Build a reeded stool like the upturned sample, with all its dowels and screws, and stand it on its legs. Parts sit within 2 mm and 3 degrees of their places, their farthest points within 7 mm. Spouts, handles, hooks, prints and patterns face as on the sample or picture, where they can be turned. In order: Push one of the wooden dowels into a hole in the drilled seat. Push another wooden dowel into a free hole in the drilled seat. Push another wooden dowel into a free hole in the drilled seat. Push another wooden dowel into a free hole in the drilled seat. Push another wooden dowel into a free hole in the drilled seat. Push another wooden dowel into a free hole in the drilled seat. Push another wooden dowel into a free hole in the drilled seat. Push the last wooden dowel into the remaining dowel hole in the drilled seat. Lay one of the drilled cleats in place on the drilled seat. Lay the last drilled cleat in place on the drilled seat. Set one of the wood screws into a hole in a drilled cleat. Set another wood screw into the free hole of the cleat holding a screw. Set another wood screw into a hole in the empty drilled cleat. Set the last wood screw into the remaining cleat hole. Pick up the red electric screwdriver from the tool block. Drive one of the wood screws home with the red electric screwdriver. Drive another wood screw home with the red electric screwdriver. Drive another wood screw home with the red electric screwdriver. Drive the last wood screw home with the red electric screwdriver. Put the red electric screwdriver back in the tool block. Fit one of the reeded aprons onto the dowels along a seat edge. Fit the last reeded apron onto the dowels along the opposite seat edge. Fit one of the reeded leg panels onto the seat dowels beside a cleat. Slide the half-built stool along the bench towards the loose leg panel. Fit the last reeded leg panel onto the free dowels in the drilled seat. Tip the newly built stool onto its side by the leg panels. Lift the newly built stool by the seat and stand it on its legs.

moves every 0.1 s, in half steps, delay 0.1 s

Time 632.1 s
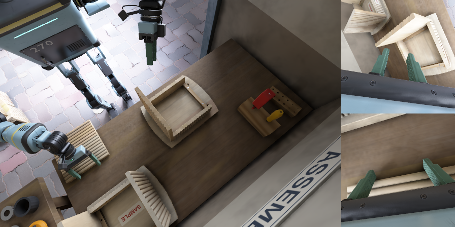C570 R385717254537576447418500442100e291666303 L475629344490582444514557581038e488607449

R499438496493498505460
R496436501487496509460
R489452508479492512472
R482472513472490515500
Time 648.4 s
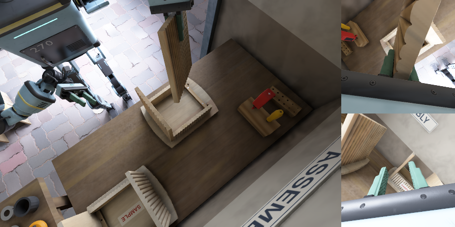C570 R407659319582500443467418453044e301668304 L500608350513592464402519512018e485591438

L537498532510468510500e496488498
L537498532510468510500
L536498534511468512500
L536506534511468512500
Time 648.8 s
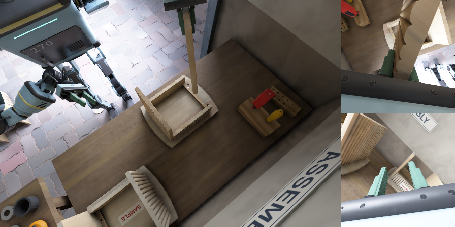C570 R406659319582500443467418453044e301668304 L509608357513596476401510488018e485590437

L536520531512468511500
L536540531511470509500
L535560529509472509500
L531576527509474509500e508526514
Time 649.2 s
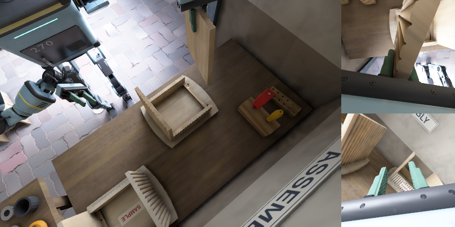C570 R406659319582500443467418453044e301668304 L517615363509599487406504466018e486593437

L527580525507480507500e508524514
L524580520507482507500
L524580520506482508500
L524580520506482505500
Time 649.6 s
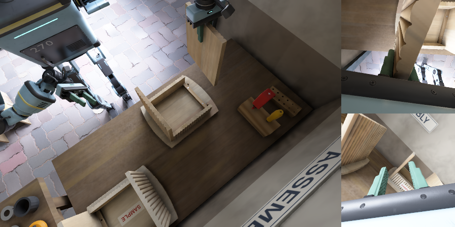C570 R407659319582500443467418453044e301668304 L523633368505600494413501451018e487599439

L524578520506482505500
L520568518506486505500
L515552514503488505500
L509530509502492503500e500506500
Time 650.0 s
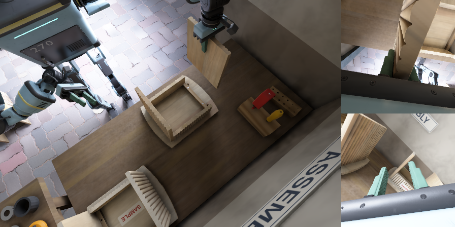C570 R407659319582500443467418453044e301668304 L528650372501600499419500441018e489605440

L502510506e500496497
hold
hold
hold
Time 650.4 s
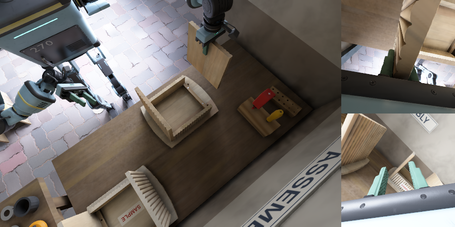C570 R407659319582500443467418453044e301668304 L529653373500600499421500439018e489605440

hold
hold
R498500501 L499494498
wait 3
L492496479
L485496452502500499500
